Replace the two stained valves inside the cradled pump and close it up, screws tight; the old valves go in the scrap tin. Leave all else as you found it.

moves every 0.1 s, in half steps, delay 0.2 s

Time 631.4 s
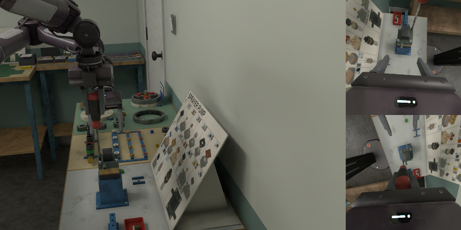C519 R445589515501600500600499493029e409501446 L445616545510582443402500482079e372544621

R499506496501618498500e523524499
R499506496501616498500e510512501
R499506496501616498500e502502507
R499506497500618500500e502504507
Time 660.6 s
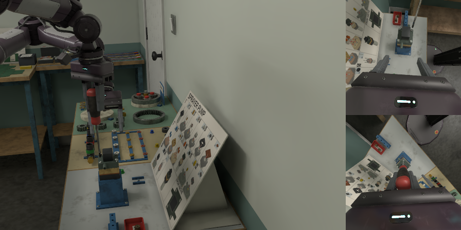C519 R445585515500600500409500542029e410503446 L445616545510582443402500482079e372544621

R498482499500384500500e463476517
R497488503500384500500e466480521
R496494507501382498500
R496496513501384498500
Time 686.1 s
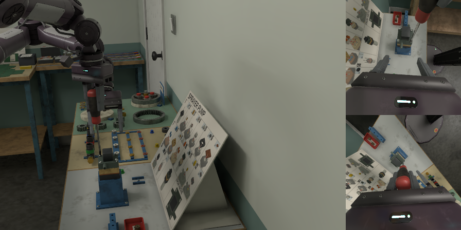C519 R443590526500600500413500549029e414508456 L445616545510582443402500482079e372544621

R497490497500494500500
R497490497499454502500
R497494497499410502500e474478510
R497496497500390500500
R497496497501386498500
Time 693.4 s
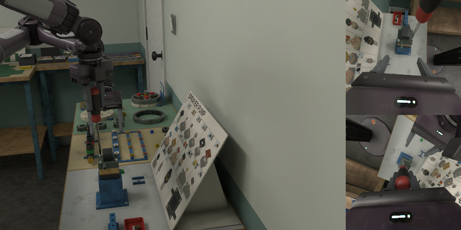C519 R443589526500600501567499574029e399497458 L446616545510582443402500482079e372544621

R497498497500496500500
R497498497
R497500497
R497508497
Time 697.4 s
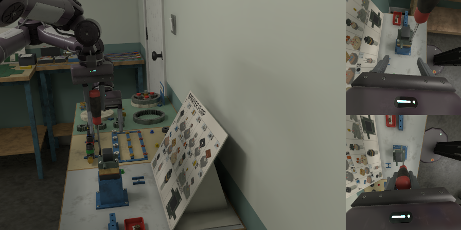C519 R443590526500600499405500470029e414508456 L445616545510582443402500482079e372544621

R499504497500484500500
R497494495500488500500e490494505
R497482495500488500500
R497472497500452500500
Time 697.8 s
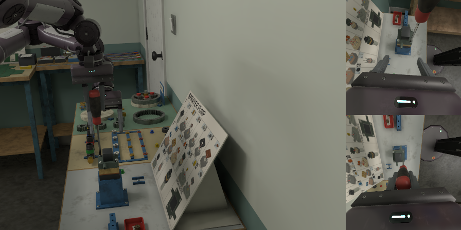C519 R443590526500600499403500475029e414508456 L445616545510582443402500482079e372544621

R497472497500412500500
R497472497500396500500
R497474497500392500500
R501480496500392500500
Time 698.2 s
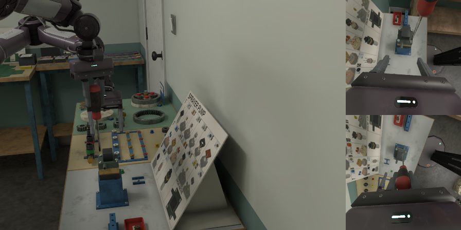C519 R443585526500600499419500442029e409504456 L446616545510582443402500482079e372544621

R507486492501392498500
R515492486501392498500
R521496480500392500500
R527498475500392500500
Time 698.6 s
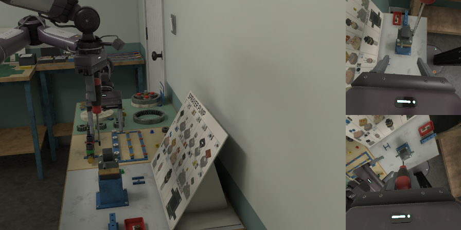C519 R444581525501600499487500401029e402498457 L445616545510582443402500482079e372544621

R532498472500392500500e496496501
R531498474501392498500e509504499
R529498476501392498500e513508498
R524498478500392500500e513508500
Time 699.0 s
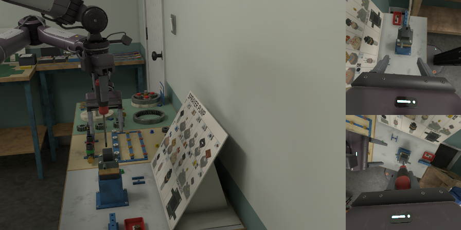C519 R450581521501600500564499423029e398496456 L445616545510582443402500482079e372544621

R516500484500392500500e511506504
R507506490498392499500e511506504
R499512496498392499500e509508505
R496514499500392500500e506508506
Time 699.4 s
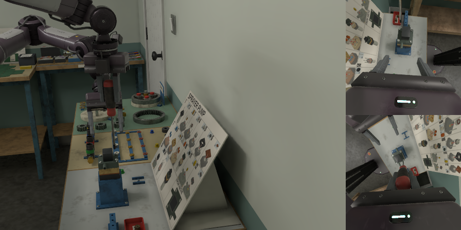C519 R456581517501600501600499494029e400496455 L446616545510582443402500482079e372544621

R497514497500390500500e509508505
R499514497500390500500e501502509
R499514497500400500500e493498515
R497512497500438500500
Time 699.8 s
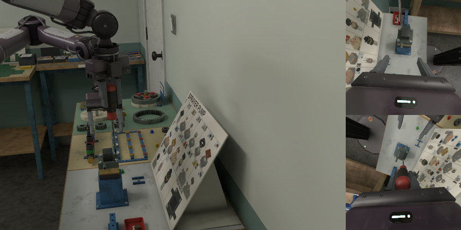C519 R456584516500600501572499569029e401497455 L445616545510582443402500482079e372544621

R497508497500478500500
hold
R499500497
R497500497
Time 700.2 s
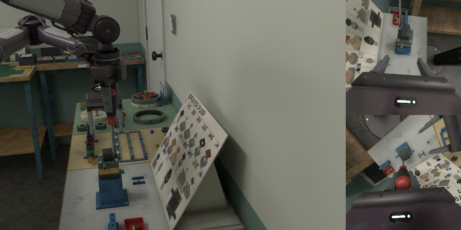C519 R456587516500600501531499595029e400497456 L445616545510582443402500482079e372544621

hold
hold
hold
R499506497500498500500
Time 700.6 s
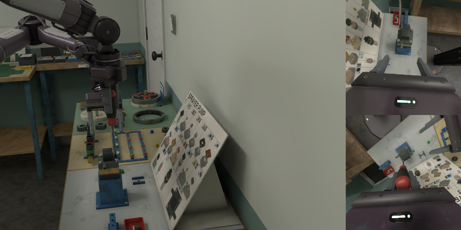C519 R456588516500600501531499595029e400497456 L446616545510582443402500482079e372544621

R500514500500506500500
R500512500500548500500
R499506497500594500500
R497506497502614501500
R499506496502618501500
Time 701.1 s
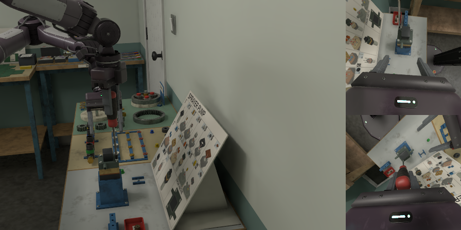C519 R456589517500600501545500589029e402498456 L445616545510582443402500482079e372544621

R499506497502620501500
R497506497500620500500
R497506497500620500500
R497506497500620500500
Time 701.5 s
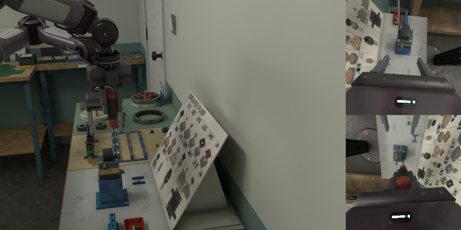C519 R456589517500600501597499523029e408502453 L445616545510582443402500482079e373544621

R499506496500620500500
R497506495500618500500e523526499
R497506495502620501500e514516502
R497506495500620500500e504508506
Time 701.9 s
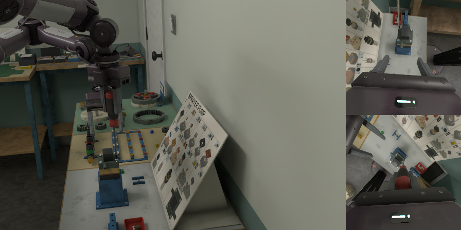C519 R456589517501600500579499439029e414507452 L445616545510582443402500482079e372544621

R497506497500620500500e503506509
R497506497500620500500e501504511
R497506497500620500500e501504511
R497506497500618500500e503504509
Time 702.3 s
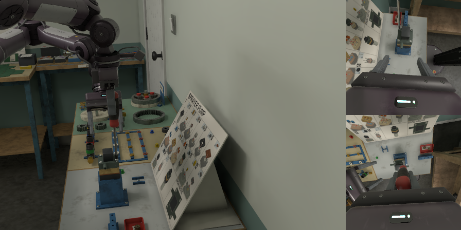C519 R456589516501600500513500401029e415508451 L445616545510582443402500482079e372544621

R497506497499618502500e506506508
R497506497499620502500e504506508
R497506497500620500500e503506505
R497506497500618500500e503506503
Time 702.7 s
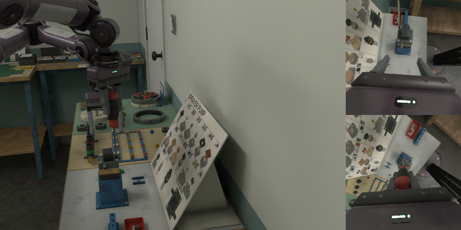C519 R456589516501600499423500436029e415508452 L445616545510582443402500482079e372544621

R497506497502620501500e510512501
R497504497502612501500
R497498497502570501500
R499490497501518503500
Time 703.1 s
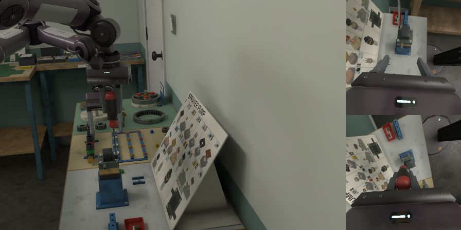C519 R456589516500600499402500521029e415509452 L445616545510582443402500482079e372544621

R499488497499456502500
R497492497501408498500
R495498496501390498500
R497498497500388500500
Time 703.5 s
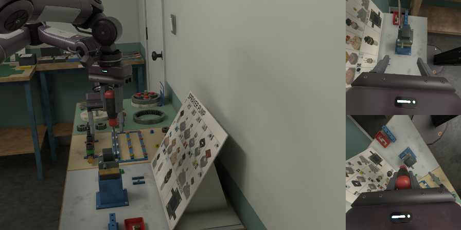C519 R457588516499600500406499535029e416510452 L446616545510582443402500482079e372544621

R497498497500386500500e474476517
R499498497500384500500
R497498497501384498500
R497498497501386498500
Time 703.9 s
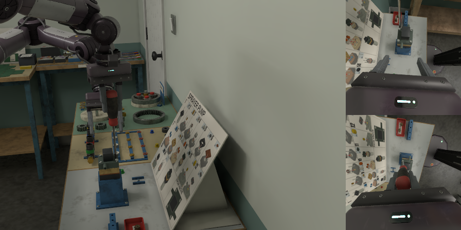C519 R456588516500600499412499453029e411505454 L446616545510582443402500482079e372544621

R499498497500388500500
R499498497500386500500
R499500497500386500500
R497498497500386500500e494498504
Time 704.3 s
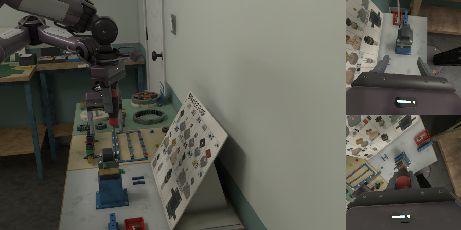C519 R456588516501600499480499402029e405500455 L445616545510582443402500482079e372544621

R497498497500386500500e504504499
R499498497500386500500e504504501
R499498497500384500500e504502501
R496498499500384500500e504502501
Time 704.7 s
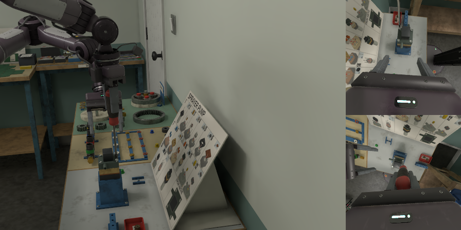C519 R456588516501600500562499421029e403498456 L445616545510582443402500482079e372544621

R496500499500386500500e503504503
R497498497500386500500e503504503
R497498497500386500500e503504503
R497498497500384500500e503504505
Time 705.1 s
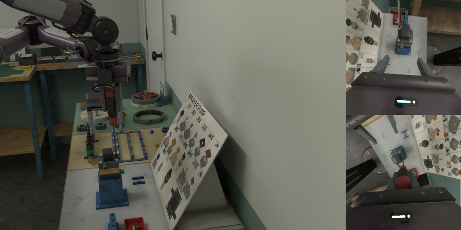C519 R456588517501600501600499497029e403498455 L446616545510582443402500482079e372544621

R499498497500384500500e504504508
R499498497500394500500e501502509
R497508497500434500500
R497514497500484500500
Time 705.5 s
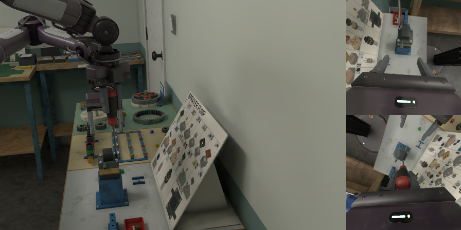C519 R456588517500600501567499575029e402498455 L446616545510582443402500482079e372544621

R499508497500544500500
R499506497500592500500
R499506497500612500500
R499506497502616501500
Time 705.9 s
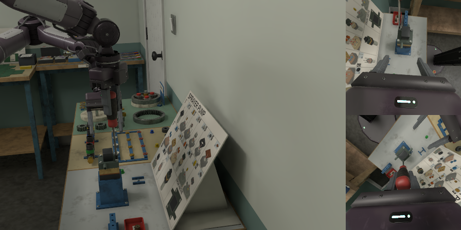C519 R456589517500600501555499584029e403499455 L445616545510582443402500482079e372544621

R499506497502618501500
R499506497500618500500
R497506497500618500500
R497506495500618500500
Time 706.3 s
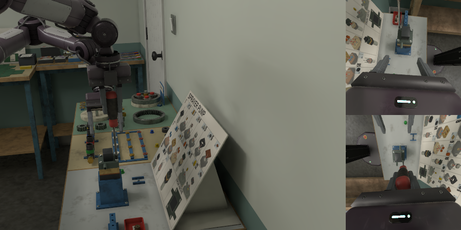C519 R456589517501600501597499525029e409503453 L445616545510582443402500482079e372544621

R497506495500618500500e523524499
R497506495500618500500e514516502
R497506497500618500500e506510506
R497506497500618500500e506508508
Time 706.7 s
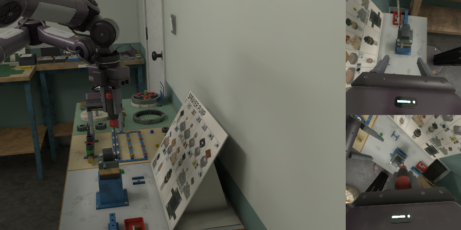C519 R456589517501600500574499433029e415508451 L445616545510582443402500482079e372544621

R497506497500616500500e503506509
R497506497500616500500e501504509
R497506497500618500500e502506507
R497506497500618500500e504506508
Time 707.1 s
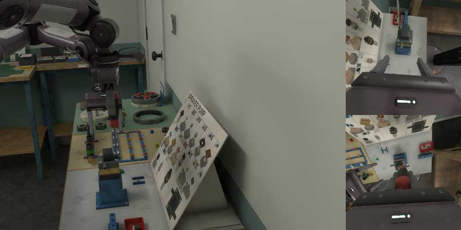C519 R456589517501600500496500400029e415508452 L445616545510582443402500482079e372544621

R497506497499618502500e502504507
R497506495501616503500e500502506
R497506497500618500500e505508504
R495506496500618500500e508510502
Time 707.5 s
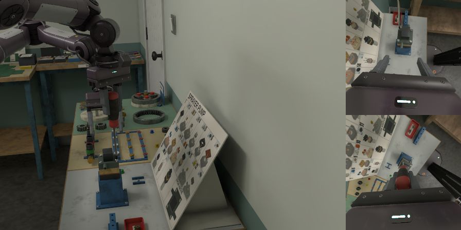C519 R456589517500600499421500439029e415508453 L445616545510582443402500482079e372544621

R497506497500618500500e503506503
R497506497502608501500e506506502
R497506497502568501500
R497506497500526500500
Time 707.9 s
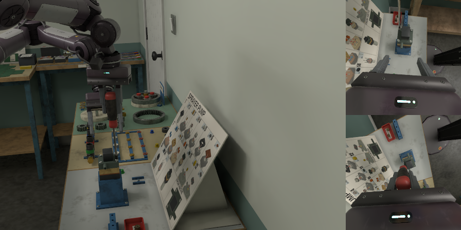C519 R456589516500600499402500521029e415509452 L445616545510582443402500482079e372544621

hold
hold
R497498497
R497490497500492500500
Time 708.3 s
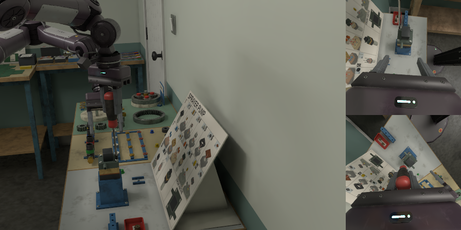C519 R456589516500600500413500549029e416509452 L445616545510582443402500482079e372544621

R497488497500452500500
R497494497500410500500e476478515
R497498497500390500500
R497496497500386500500
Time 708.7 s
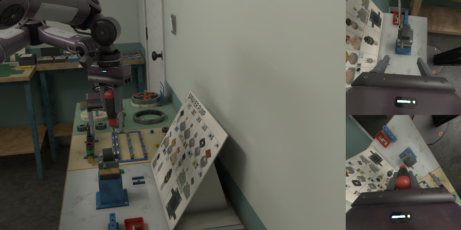C519 R456588516500600499410500543029e414508452 L446616545510582443402500482079e372544621

R497498497500386500500
R499500497500386500500e472480514
R499498497500386500500
R499496497501386498500
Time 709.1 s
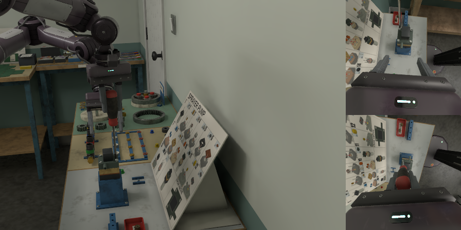C519 R456588516500600499412499453029e408502454 L445616545510582443402500482079e372544621

R497498497501386498500e487492508
R497498497500386500500e499502504
R499500497500386500500e503504503
R499500497500386500500e503502503
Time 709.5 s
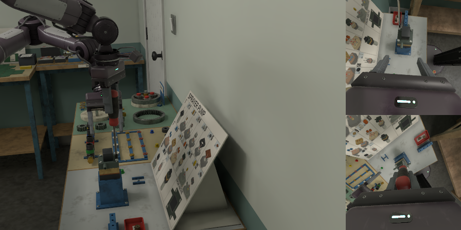C519 R456588516501600499480499402029e403498456 L445616545510582443402500482079e372544621

R499498497500386500500e503502503
R497498497500384500500e503504503
R497498497500384500500e503504503
R497498497500386500500e503504503
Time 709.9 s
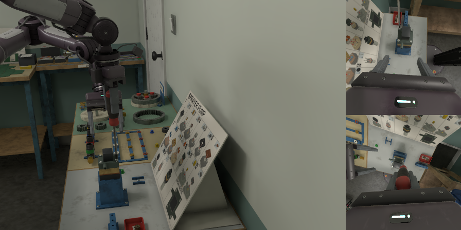C519 R456588516501600500553499415029e403498455 L446616545510582443402500482079e372544621

R499498497500386500500e505504504
R499498497500384500500e504504506
R499498497500384500500e504504506
R496498499500386500500e504504506
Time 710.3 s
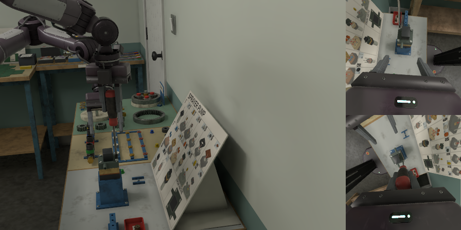C519 R456588516501600501600499496029e403498455 L446616545510582443402500482079e372544621

R496498499500386500500e502504507
R497500497500392500500
R497506497500432500500
R497512497500484500500
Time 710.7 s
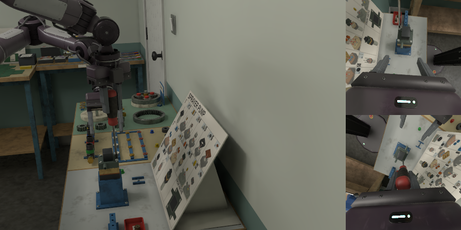C519 R456588517500600501567499574029e403498455 L446616545510582443402500482079e372544621

R499510497500546500500
R499506497500592500500
R499506497502612501500
R499506497502616501500
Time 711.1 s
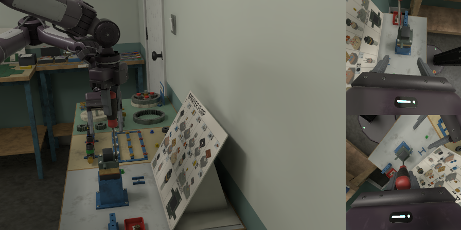C519 R456589517500600501555499584029e402498456 L445616545510582443402500482079e372544621

R499506497500618500500
R499506497500618500500
R497506497502618501500
R497506495500618500500
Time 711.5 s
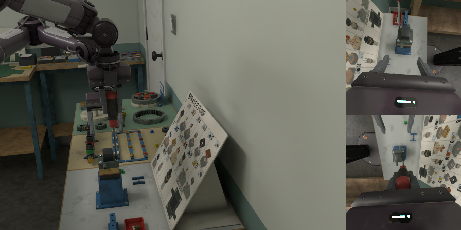C519 R456589517501600501599499514029e408502453 L446616545510582443402500482079e372544621

R497506495500618500500
R497506495500616500500e523524499
R497506495500616500500e513514504
R497506497500618500500e504506508
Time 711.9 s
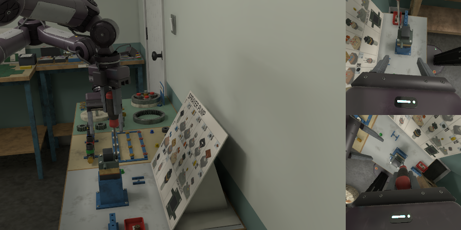C519 R456589517501600500574499433029e414508452 L445616545510582443402500482079e372544621

R497506497500618500500e499502510
R497506497500618500500e501506509
R497506497500618500500e504508508
R497506497500616500500e504504508
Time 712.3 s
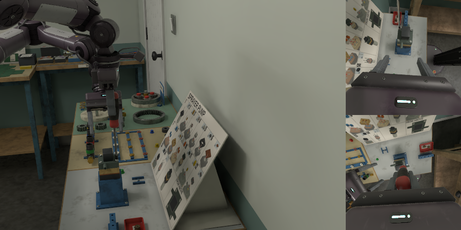C519 R456589517501600500507500400029e415508452 L445616545510582443402500482079e372544621

R497506497500616500500e502502507
R497506497502618501500e503504505
R497506497502618501500e503506505
R497506497501616503500e507510504
